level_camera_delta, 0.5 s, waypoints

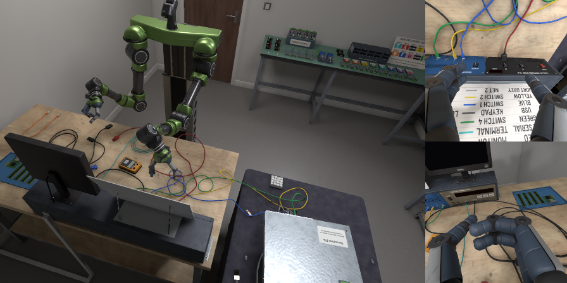R -668 991 1120, -30 43 -85, -94 0 33, 3, tips 0 -42 145, 12 -21 103, -12 -22 103. L -160 1005 748, 3 96 -26, 96 -10 -26, 103, tips 0 61 146, 12 -59 147, -12 -59 147. Base. Camera 2107, 6 70 71, 100 -8 0

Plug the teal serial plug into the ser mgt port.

R500500500500500500499i500500500m500500500 L376551595508528483457t500478492i500524488m500523489 B500500500
